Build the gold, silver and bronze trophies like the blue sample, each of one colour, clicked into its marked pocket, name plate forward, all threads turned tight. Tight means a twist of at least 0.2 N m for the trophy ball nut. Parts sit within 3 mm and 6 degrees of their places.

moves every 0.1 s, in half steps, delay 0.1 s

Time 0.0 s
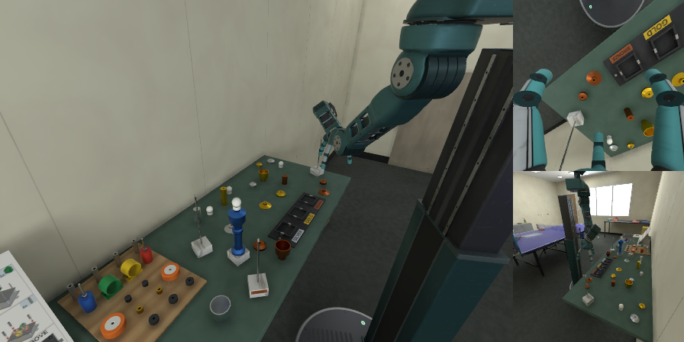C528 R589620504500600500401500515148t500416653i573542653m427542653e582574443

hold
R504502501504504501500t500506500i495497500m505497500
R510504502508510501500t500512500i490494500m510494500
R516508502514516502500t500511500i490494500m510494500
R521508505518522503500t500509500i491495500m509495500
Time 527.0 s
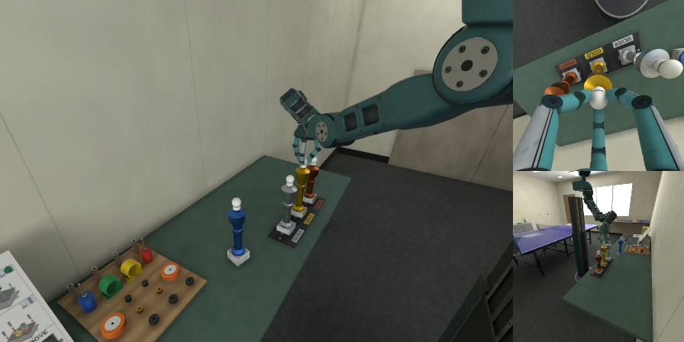C528 R549601465500600501400500495024t500480652i518510654m482510653e554549401

R498480500498460500500
R498490500500414500500t500499501i500500499m499500500
R501498496500394500500i502501499
R502500498500390500500t500495503i503502500
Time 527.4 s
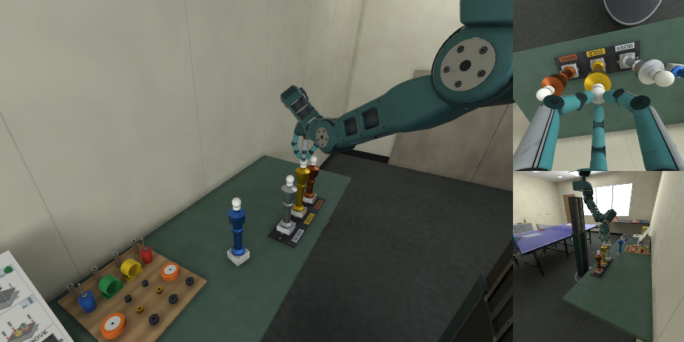C528 R549598465500600500408500461019t500482652i515509652m484509652e554552399

R502500500500390500500t500498501
R502502500500388500500i500500501
R502500500502388500500t500501499
R502502498502396500500
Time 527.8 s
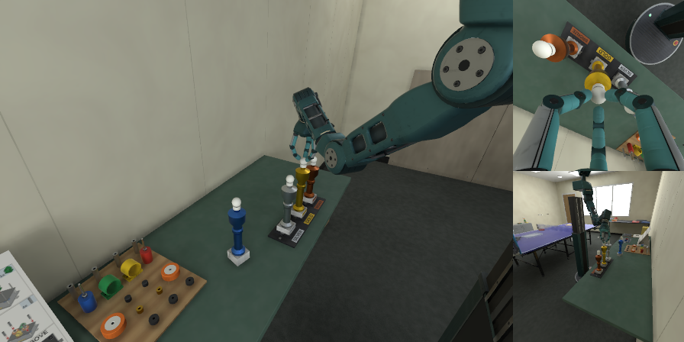C528 R549598465500600499464499407024t500479653i517510652m483510652e560564391

R502514498502434500500
R500526498500482500500
R500520500498540500500
R498512500498586500500
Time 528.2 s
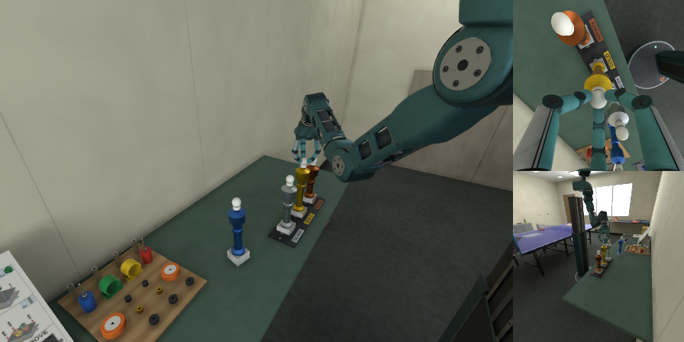C528 R549600465500600500498500400024t500479653i517510653m482510653e564568388

R498506500500608500500t500502499i499500499m502499500
R498504500500612500500t500503499m503498500
R498504500500614500500t500504499i497498498m504497499
R500504500498616498500t500506498i496498498m505497498
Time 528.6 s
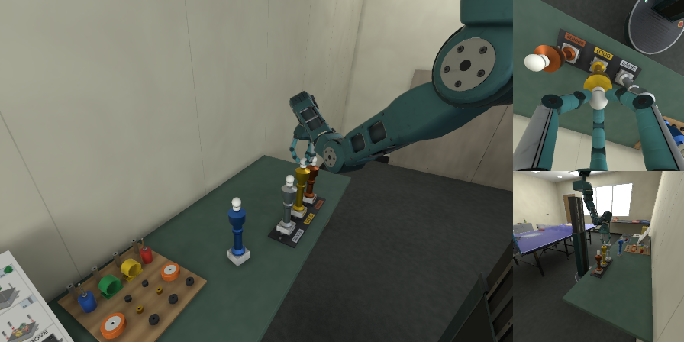C528 R549601465499600500431499428025t500479653i518511653m482510653e559563392

R500504500498614498500i495497498
R500502500498606498500
R500488498498570498500
R500478498500522498500
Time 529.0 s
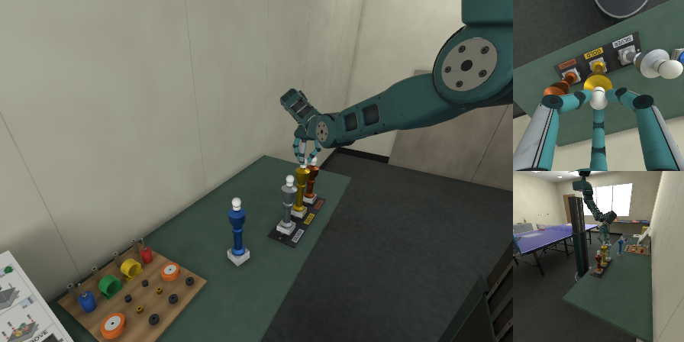C528 R549601465499600500400499495024t500480653i518510652m482510653e554549401

R498480500500462500500t500501500i499500500m501500499
R498490498500416500500t500499501i500500501
R501496496500394500500t500497501
R502500498500388498500
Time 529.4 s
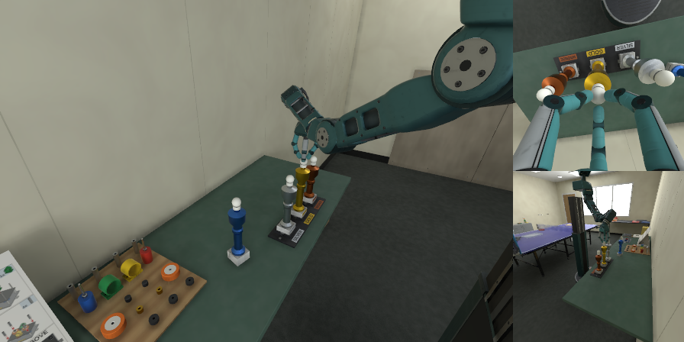C528 R549598465499600500408499461022t500481653i517510653m484509652e554552399

R502500500500388498500t500499500
R502502500500388500500t500501500
R502500500500390500500
R502502500500396500500
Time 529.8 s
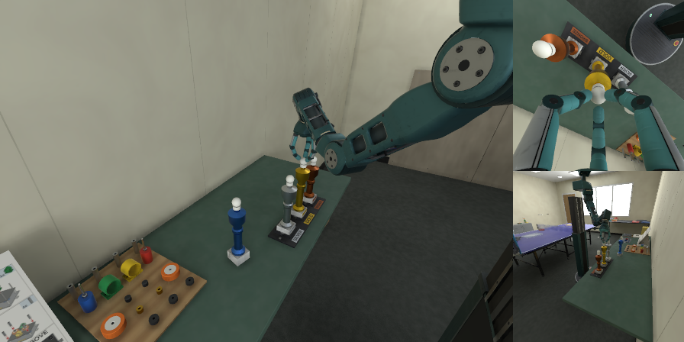C528 R549598465500600500464500407023t500480653i517510653m483510652e560564391

R502512500502434500500
R500526498500482500500
R500522498500540502500i500500499
R498512498500586502500t500500499m500500501
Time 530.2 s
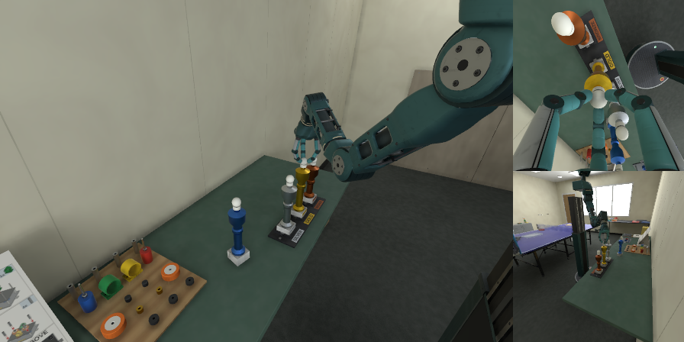C528 R549600465500600500498500400024t500480653i518510653m482510652e564567388

R498508500498608500500i499499498m501499501
R498506500498614498500t500502498i498499498m502499501
R498504500498614498500t500504498i497498499m503498500
R500502500500614498500t500505498i495497499m504497498
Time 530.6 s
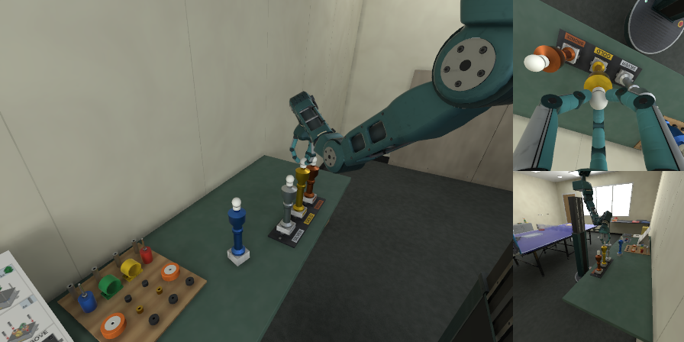C528 R549601465499600500431500428026t500479652i518511652m482511654e559563392

R498502500500614500500t500506499i494497500m505497497
R498500498498608498500
R500488500498570498500
R500478500498520498500t500501500i499499499m502499499
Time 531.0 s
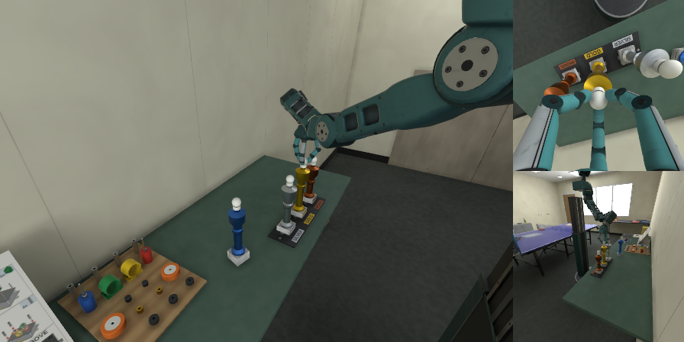C528 R549601465500600500400500496024t500480653i518510653m482510653e554549401

R498480500500460500500t500501500i498499498m502499499
R498488498500416500500i498499497m501499499
R501498496500394500500t500499500m500500499
R502500498500388500500i501501500m499500500
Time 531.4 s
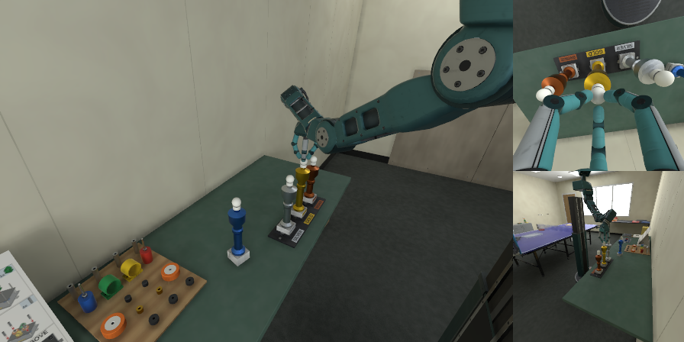C528 R549598465500600499408500462020t500481653i515509651m484509652e554552399

R502500500500388500500i502501502
R502500500502388500500
R502500500502390500500
R502502498502396500500
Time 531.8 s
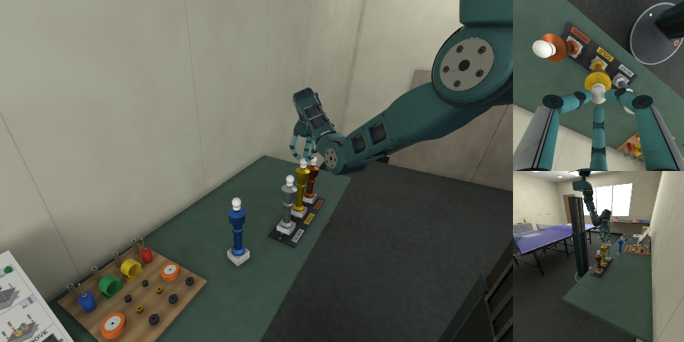C528 R549598465500600500464500407023t500480653i517510653m483510652e560564391

R502500500500434500500
R502500500500474500500
hold
hold
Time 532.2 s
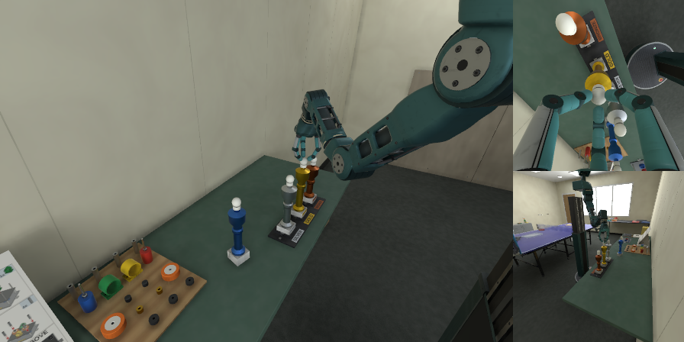C528 R549598465500600500503500400023t500480653i517510653m483510652e564567389

hold
hold
R500500498
hold
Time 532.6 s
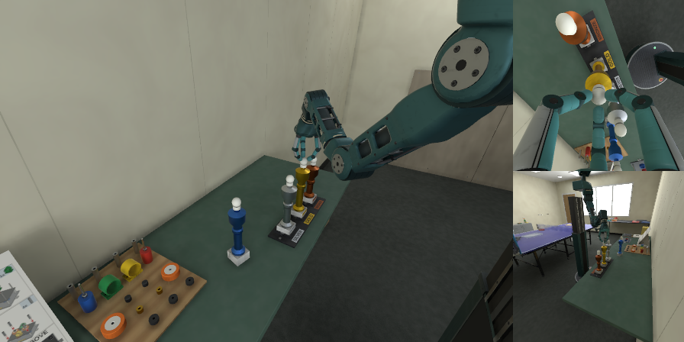C528 R549598465500600500503500400023t500480653i517510653m483510652e564567389

R498500498
hold
hold
hold
R500514500
